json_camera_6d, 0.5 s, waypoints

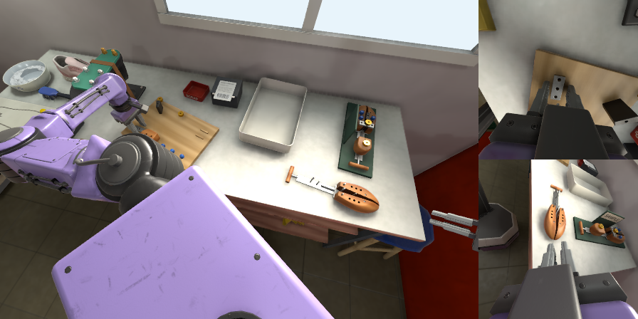R 547 163 553, -64 -18 74, 20 -98 -7, 14. L -417 -134 828, 0 48 88, 44 -79 43, 35. Base. Head 48 61. Camera 697, 0 -48 -88
{"right": {"position": [0.547, 0.163, 0.553], "rotation": [-0.740, -0.102, -0.665, 0.198, -0.978, -0.069], "gripper": 0.014}, "left": {"position": [-0.417, -0.134, 0.828], "rotation": [-0.899, -0.383, 0.213, 0.438, -0.787, 0.434], "gripper": 0.035}, "base": [0.000, 0.000, 0.000], "head": [0.845, 1.070]}

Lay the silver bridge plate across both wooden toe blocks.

{"right": {"position": [0.548, 0.163, 0.552], "rotation": [-0.739, -0.102, -0.665, 0.198, -0.978, -0.070], "gripper": 0.014}, "left": {"position": [-0.418, -0.132, 0.830], "rotation": [-0.899, -0.383, 0.211, 0.438, -0.788, 0.433], "gripper": 0.035}, "base": [0.000, 0.000, 0.000], "head": [0.843, 1.069]}
